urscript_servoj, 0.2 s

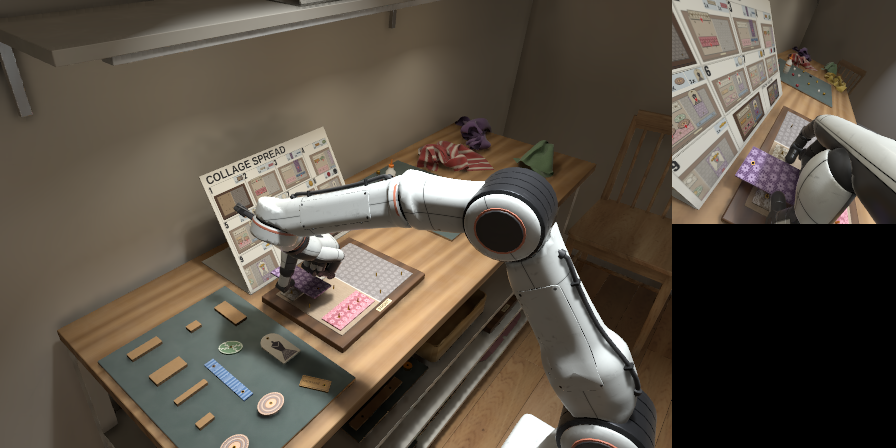R joints -10 28 88 -63 78 99, 710 -27 59, 19 2 -98, 1 -100 -2, 31, tips 23 31 158, 23 101 157, 9 64 89, -14 60 80, -31 60 72. Torso joints 379. Base. Camera 76 600 790, 54 -64 -54, -75 -66 3
servoj([-0.1709, 0.4934, 1.5402, -1.1058, 1.3614, 1.7315])
rq_move(198)
set_thumb([0.023, 0.031, 0.158])
set_index([0.023, 0.101, 0.157])
set_middle([0.009, 0.064, 0.089])
set_ring([-0.014, 0.060, 0.080])
set_little([-0.031, 0.060, 0.072])
set_torso([0.379])
set_base([0.000, 0.000, 0.0000])

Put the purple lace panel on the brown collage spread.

servoj([-0.0868, 0.4432, 1.6157, -1.0963, 1.2770, 1.7175])
rq_move(226)
set_thumb([0.023, 0.038, 0.156])
set_index([0.024, 0.095, 0.155])
set_ring([-0.014, 0.060, 0.079])
set_little([-0.030, 0.059, 0.073])
set_base([0.000, 0.000, -0.0003])
